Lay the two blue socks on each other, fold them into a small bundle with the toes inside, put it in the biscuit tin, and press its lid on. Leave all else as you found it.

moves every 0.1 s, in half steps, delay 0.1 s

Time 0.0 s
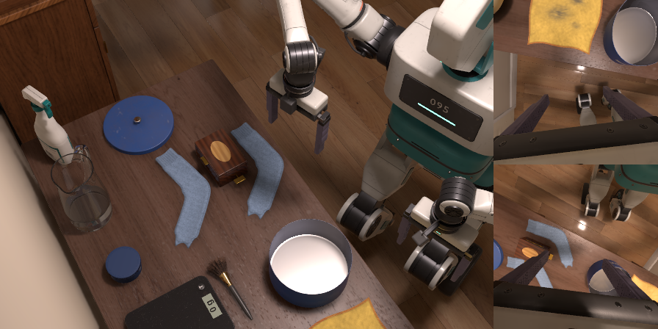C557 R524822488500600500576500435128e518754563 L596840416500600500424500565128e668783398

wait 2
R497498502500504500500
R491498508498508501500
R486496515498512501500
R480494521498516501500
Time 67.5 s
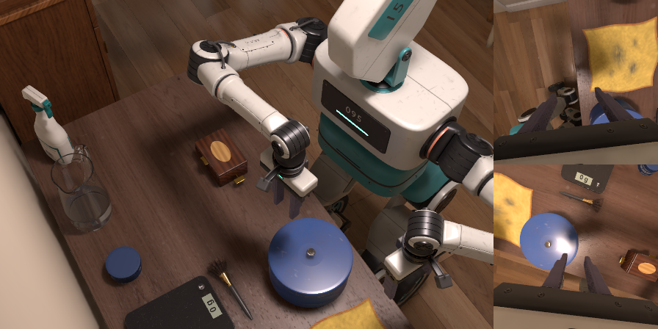C557 R517834446500600499433501574040e474778506 L583842402507600505416508447090e651794391

hold
hold
hold
hold
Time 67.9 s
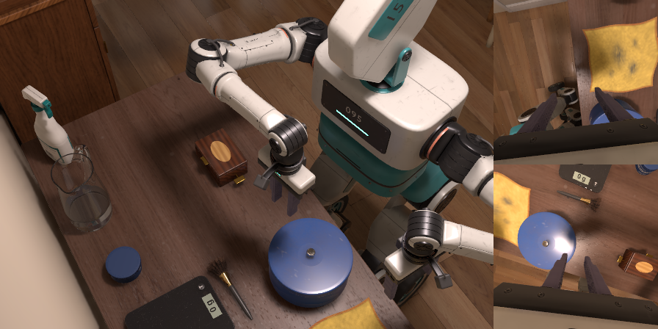C557 R517834446500600500433500574040e474778507 L583842402507600505416508447090e651794391

hold
hold
hold
hold
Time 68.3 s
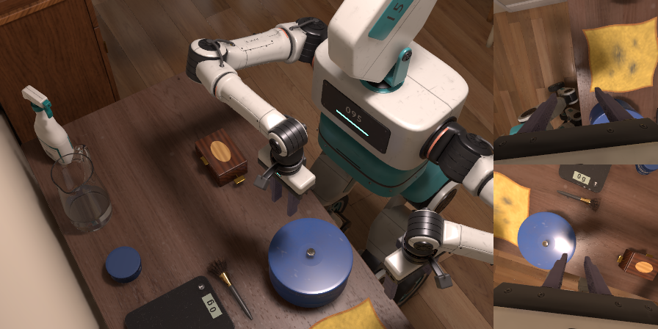C557 R517834446499600500433500574040e474778507 L583842402507600505416508447090e651794391

hold
hold
hold
hold
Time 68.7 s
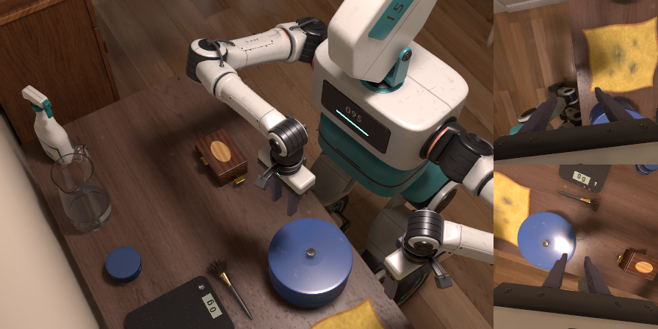C557 R517834446500600500433500574040e474778507 L583842402507600505416508447090e651794391

done
